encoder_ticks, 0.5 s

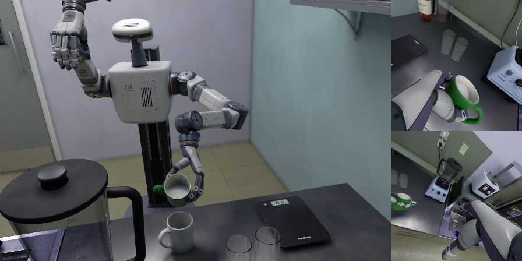R joints 133 -4 -84 25 87 -98 29, 625 -34 547, 0 0 -100, 100 0 0, 96, tips 15 -12 123, 21 106 124, 4 106 125, -13 107 122, -28 104 102. L joints 74 41 -60 82 49 -73 122, 748 240 172, 51 -58 -63, -44 -81 39, 70, tips 14 -5 125, 22 -90 126, 4 -90 125, -13 -91 122, -28 -86 110. Torso joints 605. Camera 1524 359 733, -90 -7 -42, -5 100 -5
3561,2006,1092,2330,3043,935,2374,96,15,-12,123,21,106,124,4,106,125,-13,107,122,-28,104,102,2888,2515,1364,2985,2608,1222,3433,70,14,-5,125,22,-90,126,4,-90,125,-13,-91,122,-28,-86,110,605

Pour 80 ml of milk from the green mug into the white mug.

3562,2009,1092,2337,3044,935,2377,96,15,-12,123,21,106,124,4,106,125,-13,107,122,-28,104,102,2907,2489,1365,2929,2659,1171,3394,56,18,-47,117,21,-66,124,5,-77,124,-13,-85,122,-28,-85,110,605
